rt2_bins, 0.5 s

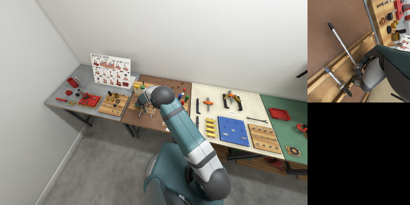R 415 503 10, 45 -23 -86, -19 92 -35, 0, tips 18 35 106, 19 54 107, 6 44 70. Base. Head 25 58. Camera 3 202 859, 49 22 -84, 42 -91 0

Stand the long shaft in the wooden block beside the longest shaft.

0 127 132 142 129 127 129 255 128 128 129 128 128 128 128 128 126 128 128 128 128 128
